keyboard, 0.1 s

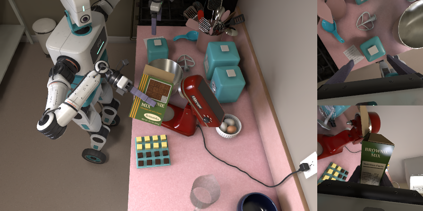R 0 858 603, 83 37 -41, 10 -83 -56, 46. L 17 918 1213, 0 100 0, -21 0 -98, 128. Base. Camera 1186, 3 82 57, 100 -3 0

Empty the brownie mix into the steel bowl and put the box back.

R> d4 f4 w23 k3 q2 j2 x2
